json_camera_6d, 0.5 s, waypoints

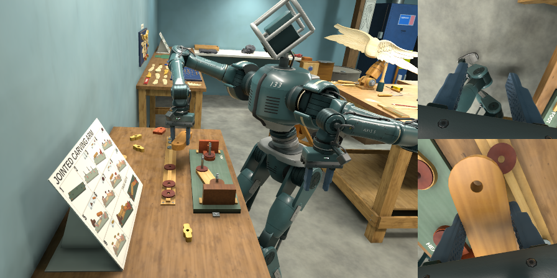R -117 11 1318, -2 94 34, -98 -8 17, 50. L 324 143 956, -6 92 38, -100 -3 -8, 48. Base. Camera 631, 6 -92 -38
{"right": {"position": [-0.117, 0.011, 1.318], "rotation": [-0.185, 0.328, -0.926, -0.983, -0.077, 0.169], "gripper": 0.050}, "left": {"position": [0.324, 0.143, 0.956], "rotation": [0.061, 0.381, -0.923, -0.996, -0.031, -0.079], "gripper": 0.048}, "base": [0.000, 0.000, 0.000]}

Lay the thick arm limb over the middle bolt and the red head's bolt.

{"right": {"position": [-0.059, 0.018, 1.287], "rotation": [-0.227, 0.323, -0.919, -0.974, -0.067, 0.217], "gripper": 0.041}, "left": {"position": [0.324, 0.143, 0.956], "rotation": [0.061, 0.381, -0.922, -0.996, -0.032, -0.079], "gripper": 0.048}, "base": [0.000, 0.000, 0.000]}
